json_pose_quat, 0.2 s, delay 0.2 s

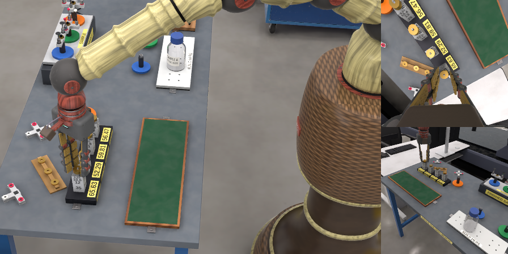R 790 269 101, 0 0 -100, -84 54 -1, 30. Camera 529 1379 1231, -1 -75 -66, -100 -3 4
{"arm": {"position": [0.790, 0.269, 0.101], "rotation": [0.001, -0.481, 0.877, -0.002], "gripper": 0.030}}

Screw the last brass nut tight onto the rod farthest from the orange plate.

{"arm": {"position": [0.790, 0.268, 0.101], "rotation": [0.002, -0.844, 0.536, -0.005]}}
